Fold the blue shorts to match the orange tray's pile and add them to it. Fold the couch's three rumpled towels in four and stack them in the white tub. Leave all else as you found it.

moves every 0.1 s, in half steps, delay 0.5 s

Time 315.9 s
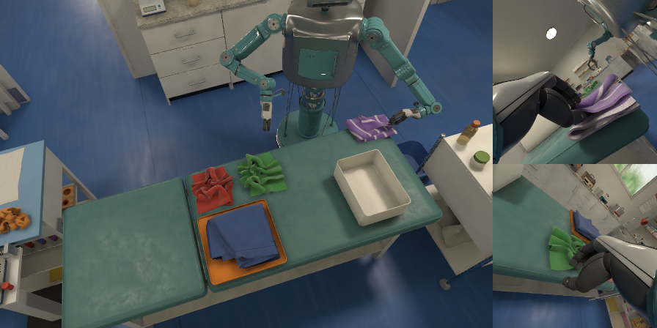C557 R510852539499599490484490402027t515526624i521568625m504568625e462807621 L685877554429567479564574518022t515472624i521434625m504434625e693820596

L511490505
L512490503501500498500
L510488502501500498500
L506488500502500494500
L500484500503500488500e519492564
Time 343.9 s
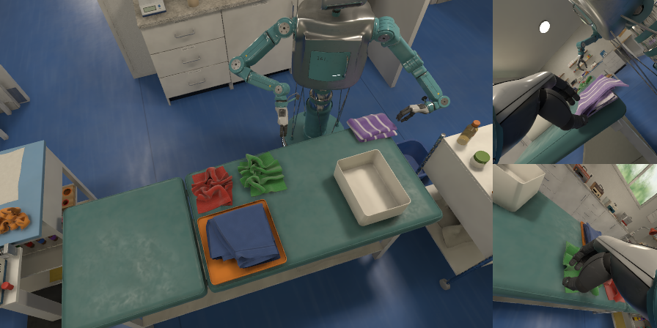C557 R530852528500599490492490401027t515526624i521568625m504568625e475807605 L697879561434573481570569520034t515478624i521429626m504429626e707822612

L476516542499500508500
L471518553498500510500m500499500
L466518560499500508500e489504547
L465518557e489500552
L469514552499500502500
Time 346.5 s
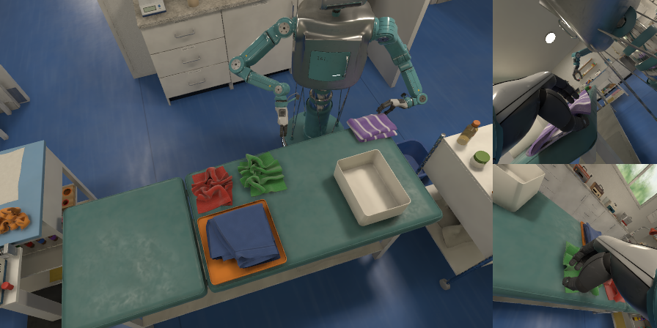C557 R530852528500599490492490401027t515526624i521568625m504568625e475807605 L676885580427565479562576518044t515483624i521424626m504423626e698825632

L490498498t500497499i500503499m500502499
L498494499500500500500t501489498i500507499m500505499
L502494501501500498500t500496500i500504500m500505500
L504494502t500498501i500503501
L504494502501500498500t499500501i500502500m500504500
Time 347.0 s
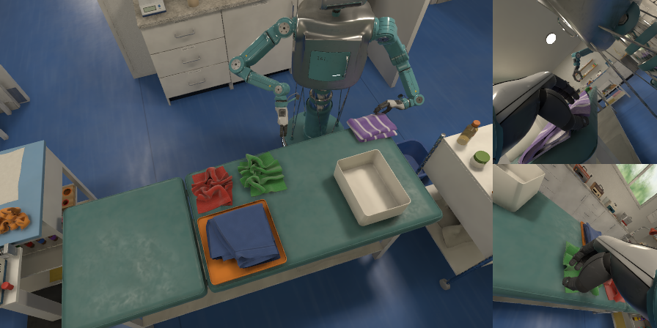C557 R530852528500599490492490401027t515526624i521568625m504568625e475807605 L671885579426564479561577518039t515480624i521426626m504425626e696826633

L503494499t500498500m500501500
L503494499501500498500t501486497i500509498m500505499
L502494501t500496500i500504500m500504500
L502494501501500498500t499498501m500504501
L502494501501500498500t499501501i500501501m500504500
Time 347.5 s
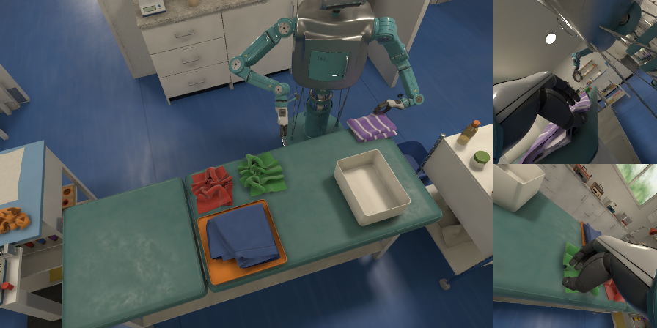C557 R530852528500599490492490401027t515526624i521568625m504568625e475807605 L671884579427565479562576518028t515475624i521432625m504431625e696825634

L502494501502500496500t500498500i500503500m500505500
L502494501t500496500i500504500m500505500
L504494502t500496500i500504500m500505500
L504496502t500496500i500504500m500505500
L504496502t500496500i500504500m500505500
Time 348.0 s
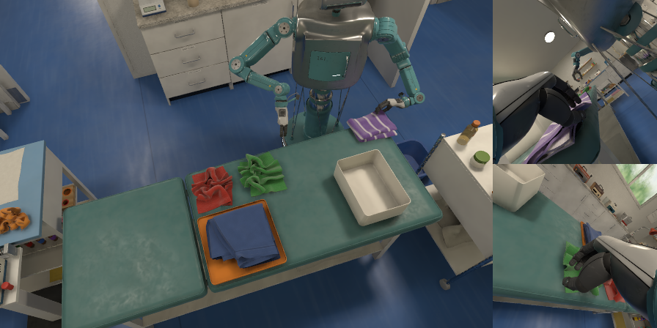C557 R530852528500599490492490401027t515526624i521568625m504568625e475807605 L672882579428566480563575518017t515469624i521437625m505437626e697824636

L504494500499500502500t500496500i500504500m500505500
L504494500t500496500i500504500m500505500
L504496502498500504500t500496500i500505500m500506500
Lt500494500i500506500m500506500
L502498501i500507499m500506499
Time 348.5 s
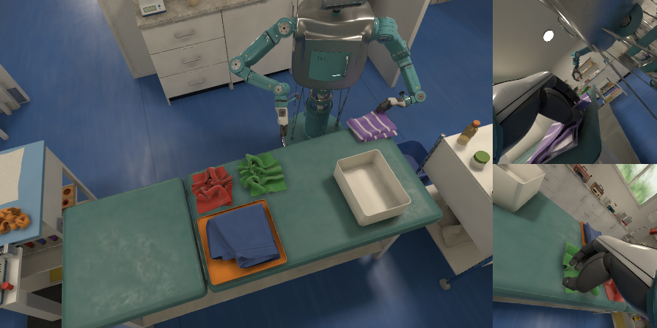C557 R530852528500599490492490401027t515526624i521568625m504568625e475807605 L672881580429567480564574519004t515464624i521443625m505445625e698823637

Lt500494498i500507498m500504498
Lt501480493i499512495m500509495
Lt503468487i497520491m501513493
Lt504461481i497524488m501515491
Lt504462482
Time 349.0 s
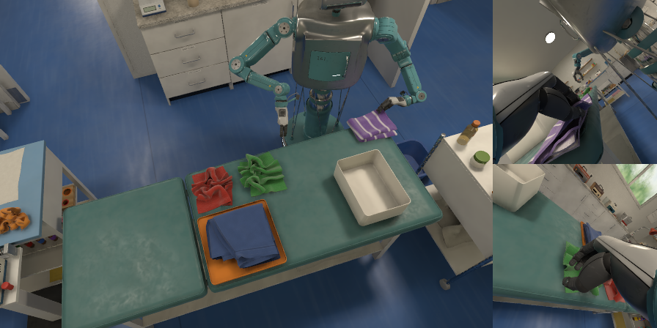C557 R530852528500599490492490401027t515526624i521568625m504568625e475807605 L673880580427565479563576518001t515464626i522447627m504449628e698823637

hold
hold
hold
L500500496
L502500490501500498500
L505500483
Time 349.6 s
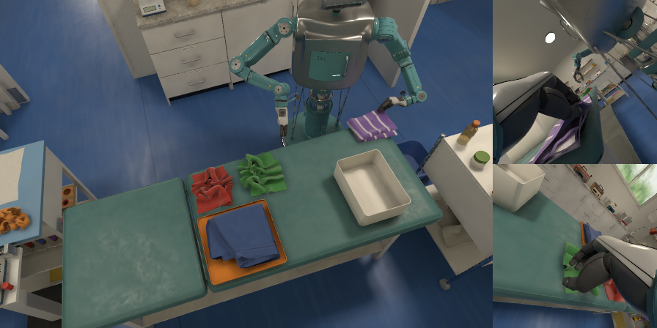C557 R530852528500599490492490401027t515526624i521568625m504568625e475807605 L673880580427565479563576518000t515462626i521448626m505450627e698823637

L507498479499500497500
L507498479500500496500
L507498479
L507498477502500496500
L507498477
L506498476
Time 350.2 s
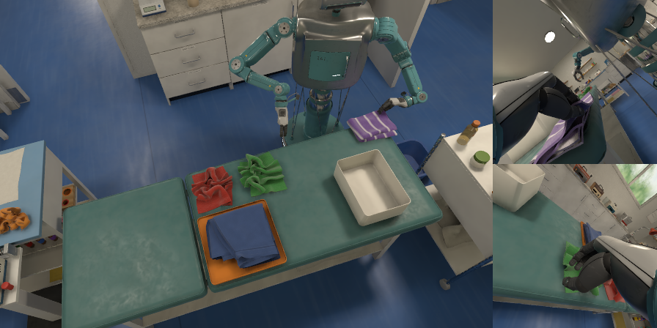C557 R530852528500599490492490401027t515526624i521568625m504568625e475807605 L674880577428566479564575518000t515462626i521448626m505450627e699823635

L505498478501500498500
L506500481502500496500e498506488
L504500484e498506490
L503498488
L504498491
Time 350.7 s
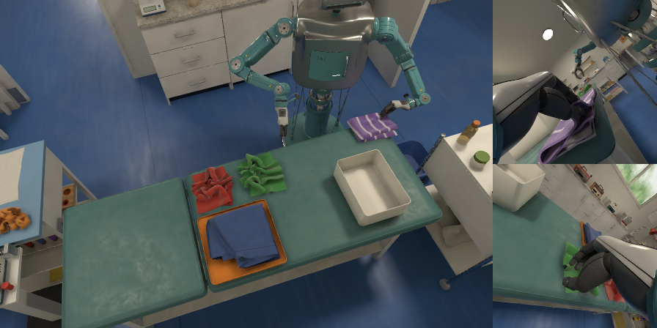C557 R530852528500599490492490401027t515526624i521568625m504568625e475807605 L676879571430568480566573519000t515462626i521448626m505450627e701823631

L502500494
hold
hold
L498504499499498502500t504464482m500514492
L496506500498498504500t503471488i498518492m500510494
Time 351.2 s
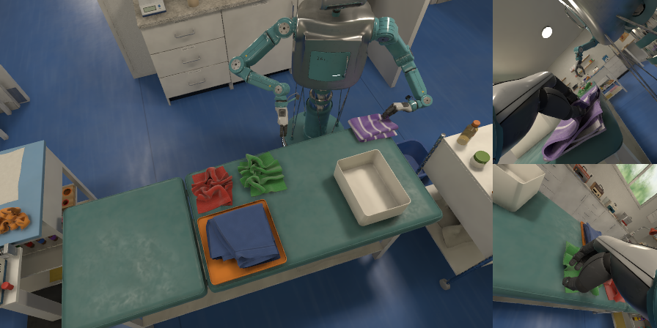C557 R530852528500599490492490401027t515526624i521568625m504568625e475807605 L677879567431569480567572519000t515462626i521448626m505450627e701824628

L499504502497500507500t501489495i500503498m499499497
L504502502496500509500t500496498i499500499m500498498
L506500502496500509500t499503498i498493499m499493498
L506498502498500506500t500500499i498498499m499497499
L507498503t500506499i499492499m499492499
L512498503502500496500t500504500i500496500m500496500
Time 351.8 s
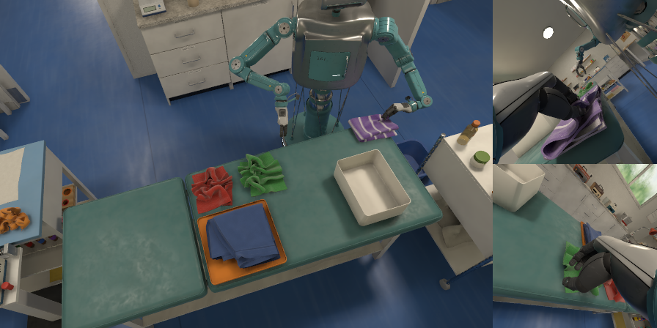C557 R530852528500599490492490401027t515526624i521568625m504568625e475807605 L677879567430568479565573519000t516462626i523448626m505449627e700825627

L512498503502500494500t500506500i500494500m500495500
L512498503503500493500t500504501m501497501
L514498504502500494500m500497501
L514498504502500494500t500503500i500497500m500497500
L514498504t500502500m500498500
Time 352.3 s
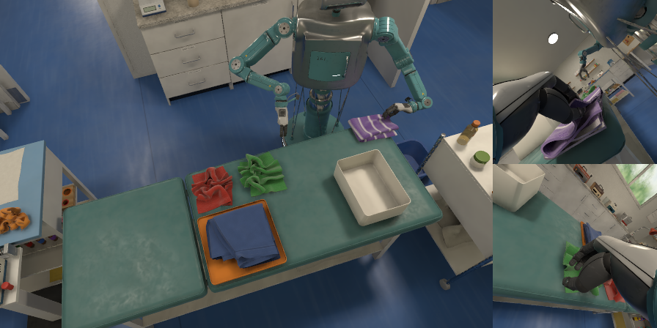C557 R530852528500599490492490401027t515526624i521568625m504568625e475807605 L678879567426564478561577517009t515465624i520441625m503441624e700825625

L514498504500500496500t500502500m500498500
L514498504500500496500t500502500i500498500m500498500
L513500505502500496500
L513500505502500496500
L514500504502500496500
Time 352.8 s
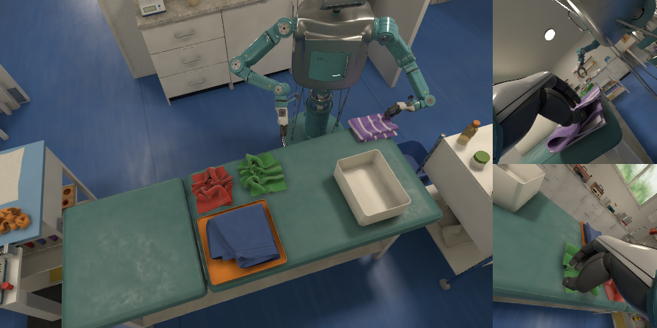C557 R530852528500599490492490401027t515526624i521568625m504568625e475807605 L682879568430568479565573519020t515470624i521436625m504436625e702823626

hold
hold
hold
hold
L507504499t500506500i500494500m500494500
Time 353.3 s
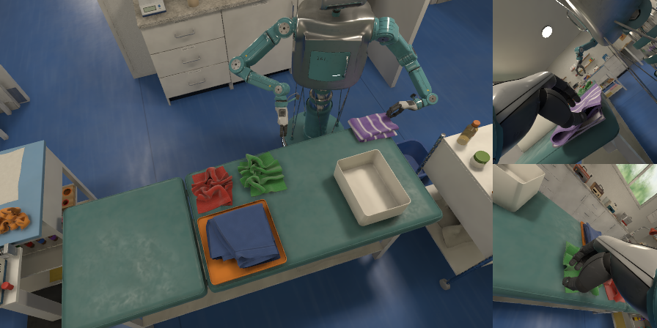C557 R530852528500599490492490401027t515526624i521568625m504568625e475807605 L685879569432571480568571520024t515473624i521433625m504433625e704822627

L514508497499500502500t500512500i500489500m500489500
L518512494498502504500t500515500i500486500m500485500
L516516492500502504500
L512518488500500504500
L504518484
L498518484499500502500
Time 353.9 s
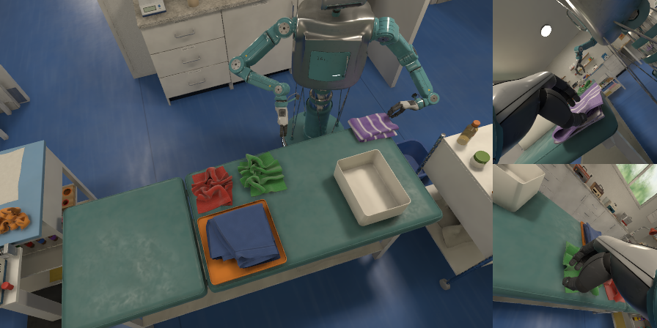C557 R530852528500599490492490401027t515526624i521568625m504568625e475807605 L687879569432571480568571520034t515478624i521428625m504428625e705822625

L495516485499500502500
L495512487
L494506489
L496504494
hold
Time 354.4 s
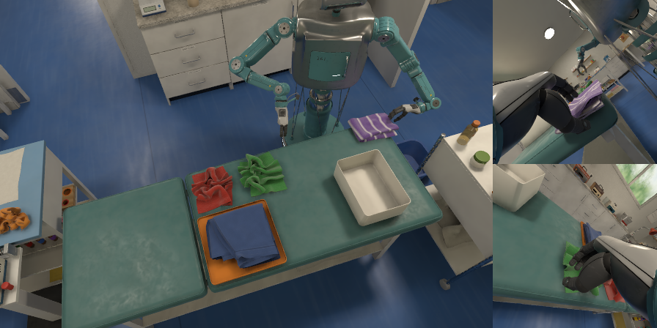C557 R530852528500599490492490401027t515526624i521568625m504568625e475807605 L690884566430568480565573519055t515488624i521418625m504417625e704824614

hold
L500500500
hold
L496500498499500502500
L488500497
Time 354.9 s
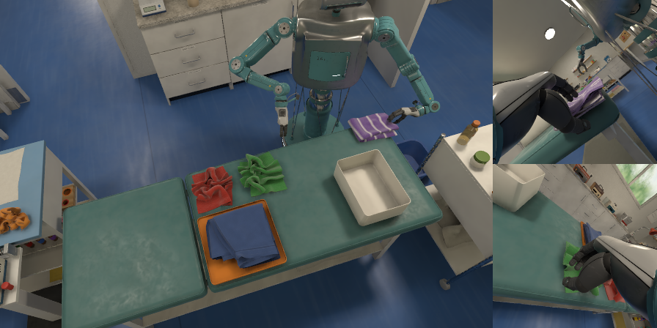C557 R530852528500599490492490401027t515526624i521568625m504568625e475807605 L688885564429568480565574519055t515488624i521418625m504417625e703825610

L483498495m500501500
L481498494
L483498495
L483500495
L483500495
L481500494
L481498494
